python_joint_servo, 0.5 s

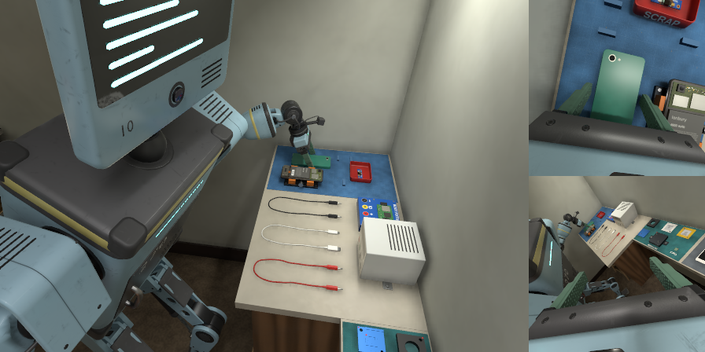R joints 30 81 26 120 -41 77 -22, 368 -300 1139, 14 85 -51, 89 -34 -31, 110. L joints -11 42 59 104 -117 83 -17, 271 677 819, 40 9 -91, 19 -98 -1, 85. Torso joints 400. Base. Camera 485 -392 1567, -28 74 -61, 94 35 0
right.servo_j([0.518, 1.407, 0.462, 2.098, -0.708, 1.349, -0.388])
right.gripper.move(0.110)
left.servo_j([-0.190, 0.740, 1.031, 1.812, -2.042, 1.442, -0.294])
left.gripper.move(0.085)
torso.move(0.400)
base.move(0.000, 0.000, 0.000)

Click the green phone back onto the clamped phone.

left.gripper.move(0.059)
